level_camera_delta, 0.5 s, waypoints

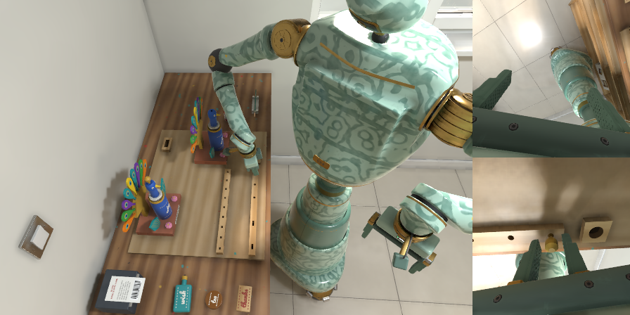R 23 1073 740, 20 98 3, -13 0 99, 31. L 321 740 270, 0 100 0, -70 0 71, 110. Base. Camera 1126, -4 80 60, 100 5 0

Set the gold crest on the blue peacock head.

R500502500500500500483 L500500500 B500500500
